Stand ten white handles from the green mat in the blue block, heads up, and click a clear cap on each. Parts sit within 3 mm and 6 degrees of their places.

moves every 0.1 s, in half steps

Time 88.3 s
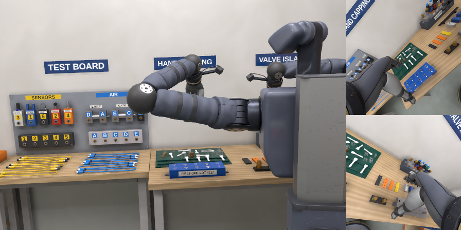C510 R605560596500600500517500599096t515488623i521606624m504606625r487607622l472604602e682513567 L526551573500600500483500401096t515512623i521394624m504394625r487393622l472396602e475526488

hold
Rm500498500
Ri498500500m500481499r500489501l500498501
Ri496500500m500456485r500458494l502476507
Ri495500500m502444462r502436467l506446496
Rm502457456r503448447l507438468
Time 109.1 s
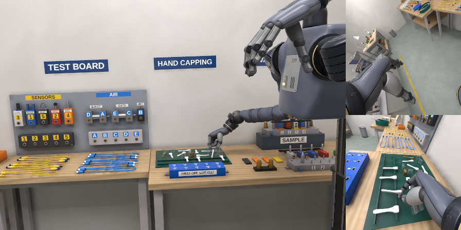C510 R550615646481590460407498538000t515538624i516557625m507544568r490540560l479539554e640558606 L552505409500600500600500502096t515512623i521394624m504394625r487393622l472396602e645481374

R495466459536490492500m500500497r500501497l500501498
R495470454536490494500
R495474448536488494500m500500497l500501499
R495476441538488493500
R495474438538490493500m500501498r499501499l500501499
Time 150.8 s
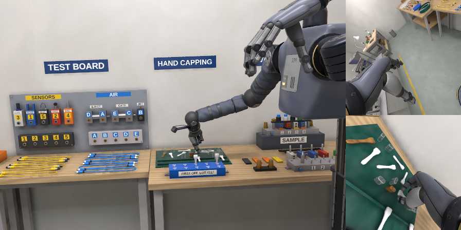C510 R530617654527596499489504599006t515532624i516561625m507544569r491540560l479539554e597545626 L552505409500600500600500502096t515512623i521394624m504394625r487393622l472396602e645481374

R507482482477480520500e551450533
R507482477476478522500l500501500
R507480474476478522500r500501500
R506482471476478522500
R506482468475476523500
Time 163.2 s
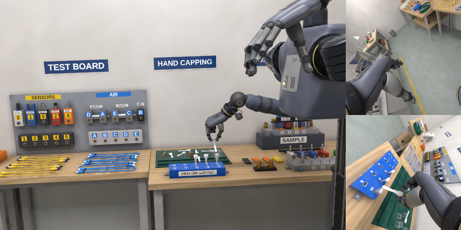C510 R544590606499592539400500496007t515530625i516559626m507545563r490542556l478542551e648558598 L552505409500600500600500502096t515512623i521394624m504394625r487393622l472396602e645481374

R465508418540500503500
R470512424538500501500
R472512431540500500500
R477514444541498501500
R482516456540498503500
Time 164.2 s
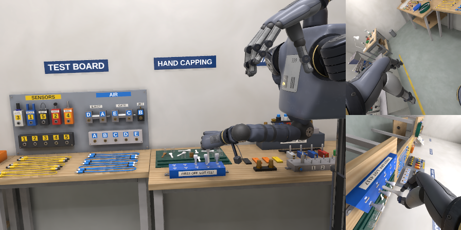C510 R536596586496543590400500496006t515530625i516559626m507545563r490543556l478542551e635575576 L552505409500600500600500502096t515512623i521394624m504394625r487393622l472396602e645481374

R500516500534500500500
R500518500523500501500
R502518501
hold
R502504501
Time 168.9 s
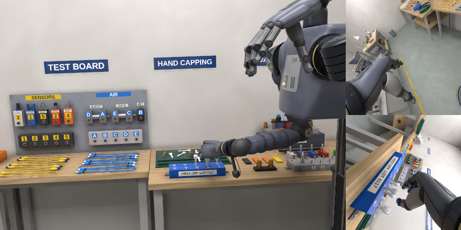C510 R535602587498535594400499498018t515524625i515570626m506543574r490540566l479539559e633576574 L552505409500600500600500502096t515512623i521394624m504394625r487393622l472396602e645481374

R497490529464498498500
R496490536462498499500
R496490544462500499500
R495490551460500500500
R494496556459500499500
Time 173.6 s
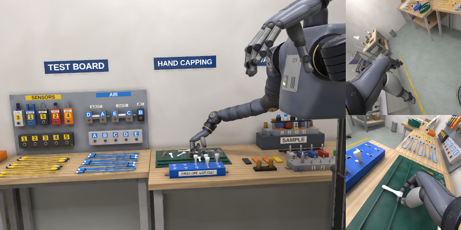C510 R530620641501595469400500497007t515528625i516558625m506543574r490540565l479539559e617551621 L552505408500600500600500502096t515512623i521394624m504394625r487393622l472396602e645481374

R498488499t501515496m500500497r500500497l501500497
R500472497503500500500m500500497r500500497
R499454486516500500500m500500497r500500497l501501498
R499444470528500501500m500500497r500500497l500501498
R496440452536500502500
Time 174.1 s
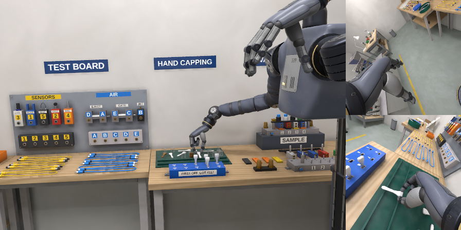C510 R529612639501598479400501497006t514530625i517559625m506544569r490540561l479540555e624545624 L552505409500600500600500502096t515512623i521394624m504394625r487393622l472396602e645481374

R494440439538500501500m500500497r500500497l500500498
R492442427538498501500
R490444420538498501500m500500497r500501498l500501498
R489444414538500501500
R491446413540500503500t502513496m500501497r499501499l500501498e487538481
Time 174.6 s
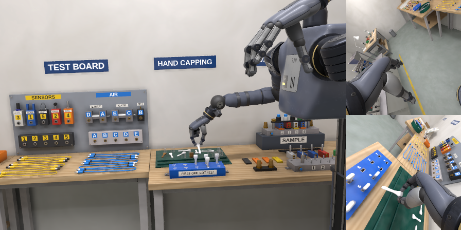C510 R527597621500599515400501496006t514530625i517559625m506544565r491541558l479541552e630541625 L552505409500600500600500502096t515512623i521394624m504394625r487393622l472396602e645481374

R490460410540500503500e472546481
R490476410540500503500r499501499
R489494414540500503500
R490508420538500501500
R492512427538500501500t503512497r500502499
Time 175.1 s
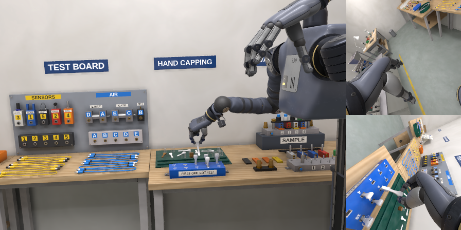C510 R525592599498587549400500497006t515531624i516559625m506545563r490541557l478542551e619555617 L552505409500600500600500502096t515512623i521394624m504394625r487393622l472396602e645481374

R492512433540500500500
R494514442541500501500
R495516454541500501500
R498516469540500503500
R500514484538498501500
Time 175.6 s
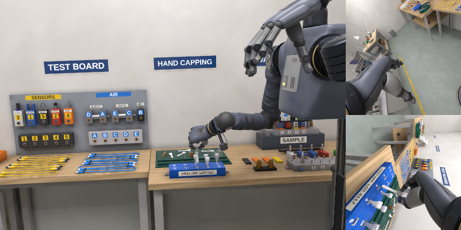C510 R523594586498564577400500497006t516530625i516559625m506545563r490543556l478542551e608569603 L552505408500600500600500502096t515512623i521394624m504394625r487393622l472396602e645481374

R501516496538498501500
R501516498538500501500
R500516497538500501500
R498516499534500500500
R498516499521500500500
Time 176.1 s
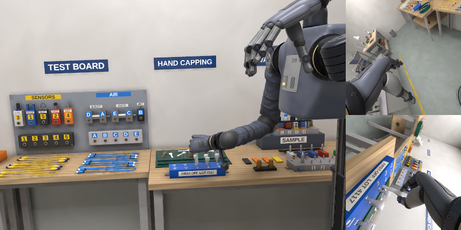C510 R523597586497534594400500496006t516530625i516559625m506545563r490543556l478542551e605572598 L552505409500600500600500502096t515512623i521394624m504394625r487393622l472396602e645481374

R500518500
R502512501
hold
hold
hold
hold
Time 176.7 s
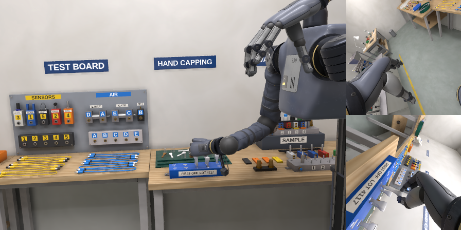C510 R523599586497531595400500496006t516530625i516559625m506545563r490543556l478542551e605573597 L552505409500600500600500502096t515512623i521394624m504394625r487393622l472396602e645481374

R497502500501500498500
R497506500
R498510499
R498512499
R500512500e494498500
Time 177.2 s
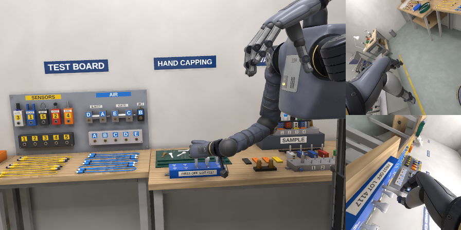C510 R523601586497530595400501496006t516530625i516559625m506545563r490543556l478542551e605573596 L552505409500600500600500502096t515512623i521394624m504394625r487393622l472396602e645481374

R500510500
R500510500
R500512500
R500512500
R500512500
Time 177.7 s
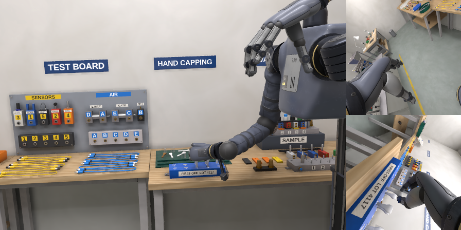C510 R523604586497530595400501496006t516530625i516559625m506545563r490543556l478542551e604573596 L552505409500600500600500502096t515512623i521394624m504394625r487393622l472396602e645481374

R500512500
R500512500
R500512500
R500510500
R500506500
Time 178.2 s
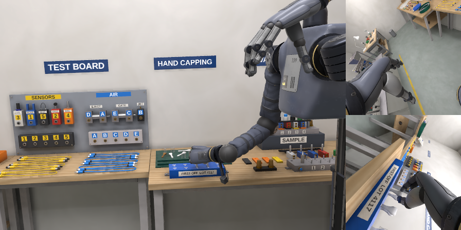C510 R523607586497530595400501497006t516530625i516559625m506545563r490543556l478542551e604574595 L552505409500600500600500502096t515512623i521394624m504394625r487393622l472396602e645481374

hold
Rt500512497i501488496
hold
Rt501510498i501490497
Rt501504499i501497499
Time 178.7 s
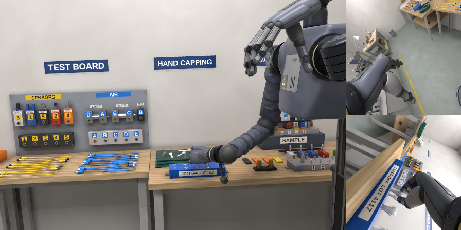C510 R523607586497530595400501497007t515530625i516559625m506545563r490543556l478542551e604574595 L552505409500600500600500502096t515512623i521394624m504394625r487393622l472396602e645481374

Rt501500500i501501500
Rt501498500i501502500
Rt501497500i500503500
Rt500496500i499504500
Rt500494500i499508500m500498503r500500503l501498502
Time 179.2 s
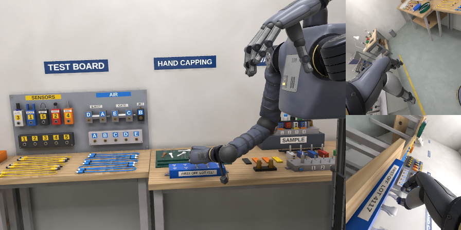C510 R523607586497530595400501497013t516526625i516563625m506545563r490543556l478541551e604574595 L552505409500600500600500502096t515512623i521394624m504394625r487393622l472396602e645481374

Rt499497500i499507500m500499507r500499504l500498505
Rm500500505r500496505l500499504
Rm500500506r500498505l500499503
Rm500500502r500500504
Rt500501500m500500502r500501504l500500502
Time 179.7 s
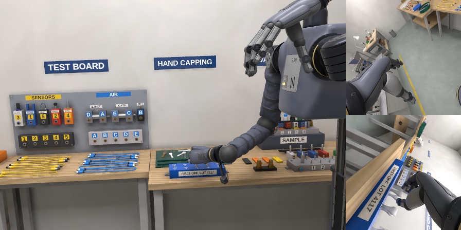C510 R523607586497530595400501497018t515523625i515569626m507543570r490541563l478539556e604574595 L552505409500600500600500502096t515512623i521394624m504394625r487393622l472396602e645481374

Rm500500502r500500502l501500502
R500496500r500500502
R500490500m500500502r500499501l501500502
R502480501m500500502
R500470503l500500502
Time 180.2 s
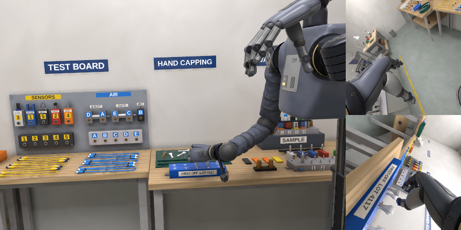C510 R523604586497530595400501496017t515524625i515569626m507543573r490540566l479539559e605573595 L552505409500600500600500502096t515512623i521394624m504394625r487393622l472396602e645481374

R501472514496502499500
R502482528490502499500
R505490546482500500500
R506492561474500499500
R507496575472500499500e525448569
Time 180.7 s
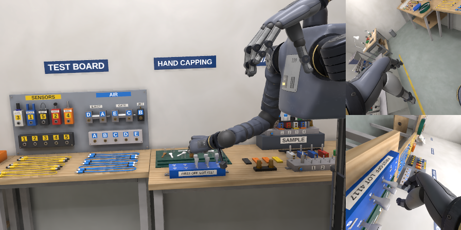C510 R524601596498544590400501497017t515524625i515569626m507543574r490540566l479539560e608568604 L552505409500600500600500502096t515512623i521394624m504394625r487393622l472396602e645481374

R508504583472500499500e527438573
R507510590472502499500e530430573
R507514596470502501500e531420571
R509514603470500501500
R511514607472500499500
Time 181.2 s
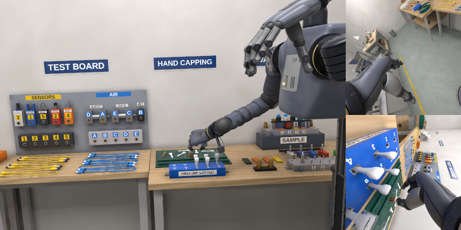C510 R526605621498566575400501497017t515524625i515569626m507543574r490540566l479539560e616548623 L552505409500600500600500502096t515512623i521394624m504394625r487393622l472396602e645481374

R510514608472502499500
R508514607472502499500
R508514604472500499500
R509514600472500499500e495418530
R509516594470500501500e489434522
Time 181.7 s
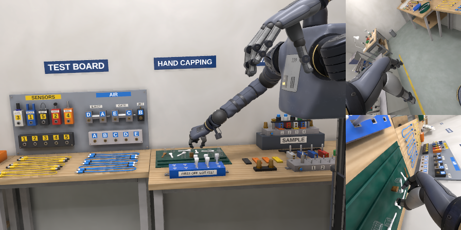C510 R529610648500584555400501498017t515524625i515569626m507543574r490540566l479539560e618524635 L552505409500600500600500502096t515512623i521394624m504394625r487393622l472396602e645481374

R507516590470500501500e480446517
R508516580472500499500e469450515
R504516569473500501500
R503516555477502499500
R503514542484502500500
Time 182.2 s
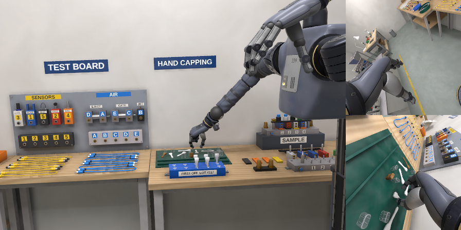C510 R530614666500594534400501499017t515524625i515569626m507543574r490540566l479539560e609511639 L552505409500600500600500502096t515512623i521394624m504394625r487393622l472396602e645481374

R502508525492500501500
hold
hold
hold
hold
hold
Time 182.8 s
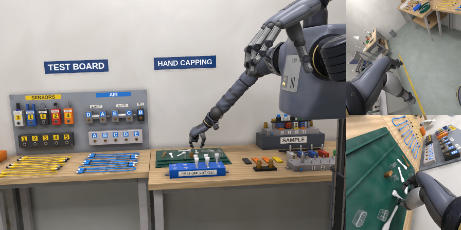C510 R530615668500595531400500499017t515524625i515569626m507543574r490540566l479539560e606510639 L552505409500600500600500502096t515512623i521394624m504394625r487393622l472396602e645481374

R500516500
R498530499
R497532497
R498526499
R500518500
